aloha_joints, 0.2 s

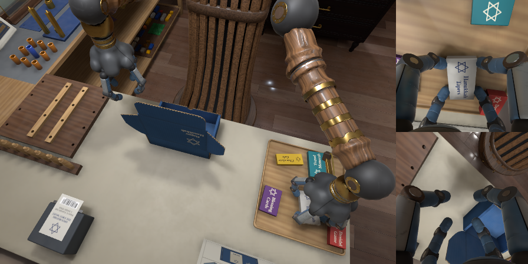R joints -38 -7 31 116 3 -110 -77, 480 -213 970, 0 -1 -100, 7 100 -1, 67, tips 0 -43 178, 44 0 179, 0 43 179, -43 0 179. L joints -6 27 48 62 -20 -81 -70, 649 470 823, 0 0 -100, -82 57 0, 76, tips 0 48 178, 48 -2 178, 2 -47 177, -47 2 177. Torso joints 618. Base. Camera 879 185 1555, -45 -16 -88, -31 95 -2
[-0.106, 0.471, 0.838, 1.080, -0.349, -1.415, -1.220, 0.39, 0.000, 0.048, 0.178, 0.048, -0.002, 0.178, 0.002, -0.047, 0.177, -0.047, 0.002, 0.177, -0.667, -0.120, 0.545, 2.033, 0.061, -1.926, -1.350, 0.34, 0.000, -0.043, 0.178, 0.044, 0.000, 0.179, 0.000, 0.043, 0.179, -0.043, 0.000, 0.179, 0.618, 0.000, 0.000, 0.000]

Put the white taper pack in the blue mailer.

[-0.122, 0.470, 0.851, 1.108, -0.352, -1.437, -1.225, 0.31, 0.000, 0.041, 0.176, 0.038, 0.006, 0.175, -0.003, -0.038, 0.174, -0.039, -0.005, 0.175, -0.667, -0.120, 0.545, 2.033, 0.061, -1.925, -1.350, 0.35, 0.000, -0.044, 0.178, 0.043, 0.000, 0.179, 0.000, 0.044, 0.179, -0.043, 0.000, 0.179, 0.618, 0.000, 0.000, 0.000]
